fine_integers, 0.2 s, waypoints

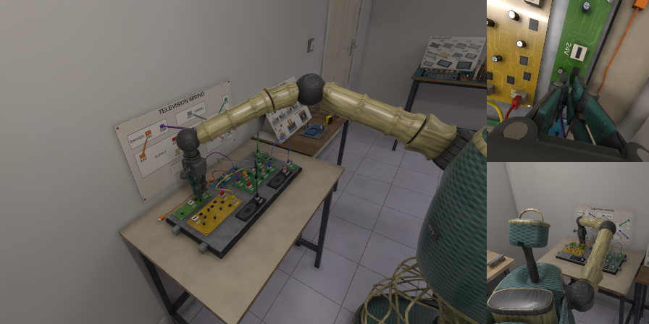R 956 -172 75, -1 -1 -100, 90 -44 -1, 9. Base. Camera 584 549 718, 20 -81 -55, -98 -20 -7
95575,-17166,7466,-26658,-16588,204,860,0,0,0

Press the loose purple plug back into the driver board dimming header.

95690,-16760,7498,-26644,-16592,173,742,0,-1,2
